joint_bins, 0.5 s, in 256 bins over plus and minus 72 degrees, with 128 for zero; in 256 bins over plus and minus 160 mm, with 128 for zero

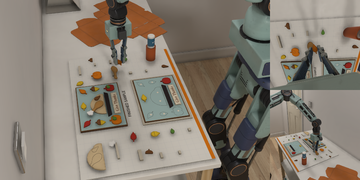R joints -6 62 -44 91 54 49 18, 532 -211 68, 1 1 -100, -98 -21 -1, 21. Torso joints 439. Base. Camera 711 1060 1018, -14 -74 -66, -98 20 -1

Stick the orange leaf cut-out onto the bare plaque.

112 108 141 162 126 105 94 26 128 128 128 128
